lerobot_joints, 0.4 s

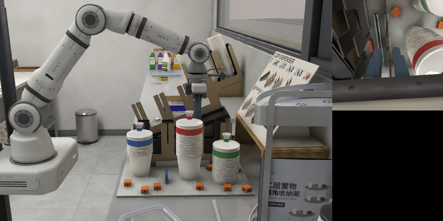R joints -5 32 82 0 66 2, 654 54 209, 0 0 -100, 5 -100 0, 18. Torso joints 556. Camera 602 -1214 573, -5 96 -26, 100 5 -1
{"j1.pos": -5.2, "j2.pos": 31.7, "j3.pos": 82.2, "j4.pos": 0.0, "j5.pos": 66.2, "j6.pos": 2.2, "grip.pos": 16, "t1.pos": 556.2}

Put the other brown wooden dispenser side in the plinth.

{"j1.pos": -5.2, "j2.pos": 33.4, "j3.pos": 84.6, "j4.pos": 0.0, "j5.pos": 61.9, "j6.pos": 2.2, "grip.pos": 16, "t1.pos": 556.2}
